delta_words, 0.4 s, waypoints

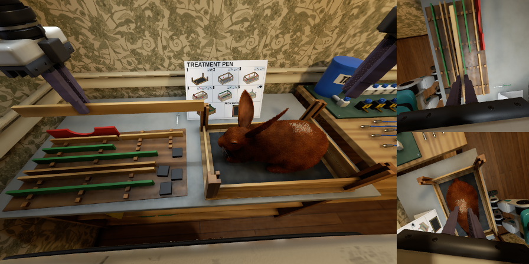R 406 195 312, 1 100 0, -41 0 -91, 26. L -317 236 289, -1 100 0, -6 0 100, 9. Base. Head -3 50. Camera 1340, 0 76 64, 100 0 0

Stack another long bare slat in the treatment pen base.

R left 103 up 49 away 17 ccw 26 L right 110 up 55 away 17 tipaway 0 close 9 B500500500 E500499
